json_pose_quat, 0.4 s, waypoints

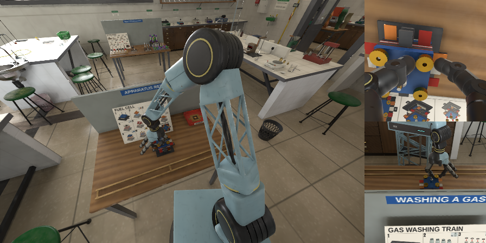R 510 355 893, 0 0 -100, -38 92 0, 27, tips 0 -27 176, 30 123 158, 0 23 178, -30 118 163. Camera 20 201 1643, 69 -2 -73, -3 -100 0
{"arm": {"position": [0.510, 0.355, 0.893], "rotation": [0.002, -0.195, 0.981, 0.000], "gripper": 0.027, "thumb": [0.000, -0.027, 0.176], "index": [0.030, 0.123, 0.158], "middle": [0.000, 0.023, 0.178], "ring": [-0.030, 0.118, 0.163]}}

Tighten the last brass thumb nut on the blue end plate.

{"arm": {"rotation": [0.002, -0.117, 0.993, -0.001], "gripper": 0.006, "thumb": [0.000, -0.006, 0.168], "index": [0.030, 0.117, 0.162], "middle": [0.000, -0.008, 0.164], "ring": [-0.030, 0.121, 0.160]}}
